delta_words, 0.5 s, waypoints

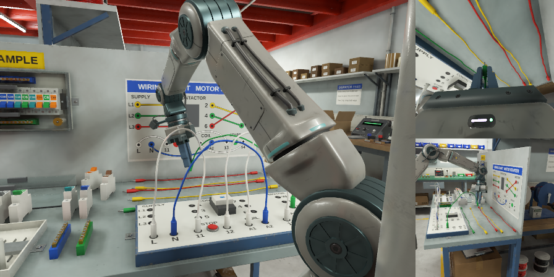R -58 191 774, 27 96 -8, 30 0 95, 10. Base. Camera 292, 0 14 99, 100 -2 0

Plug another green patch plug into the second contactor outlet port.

R right 110 down 6 near 108 tipnear 5 ccw 7 tipright 20 close 10 B500500500
